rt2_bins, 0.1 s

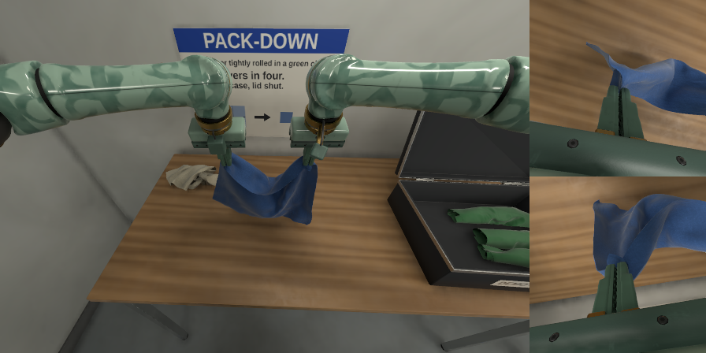R 532 -108 303, 26 1 -97, -2 100 1, 2. L 533 98 300, 25 0 -97, 1 -100 0, 2. Base. Head 0 43. Camera 137 0 614, 73 0 -68, 0 -100 0

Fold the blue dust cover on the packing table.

0 128 128 132 128 128 128 248 129 128 133 128 128 128 248 128 128 128 128 128
